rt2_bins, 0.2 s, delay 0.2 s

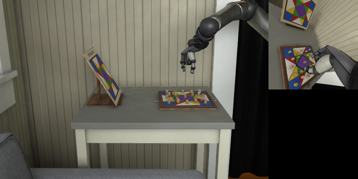R 482 -87 157, 0 0 -100, 72 -69 0, 22, tips 12 15 104, 13 63 106, 5 37 62, -8 34 55. Base. Camera 363 1117 406, 27 -93 -27, -96 -27 -2

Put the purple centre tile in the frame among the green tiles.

0 127 128 128 128 128 128 185 128 128 128 128 128 128 128 128 128 128 128 128 128 128 128
